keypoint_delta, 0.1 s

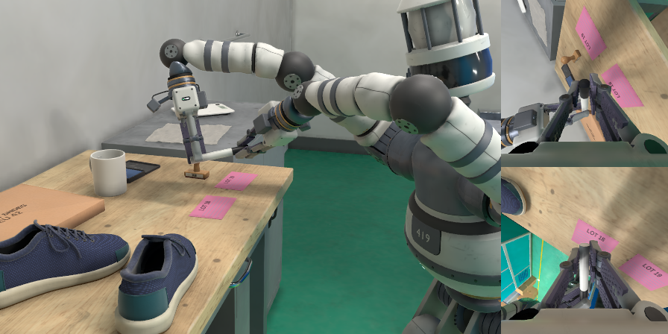R -119 353 1135, 22 92 -33, -15 36 92, 16. L -10 341 1147, -55 60 58, 25 78 -58, 17. Camera 1376, 0 32 95, 100 0 0

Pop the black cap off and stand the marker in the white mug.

R497501500497506514502494485 L510499503496487509504513490
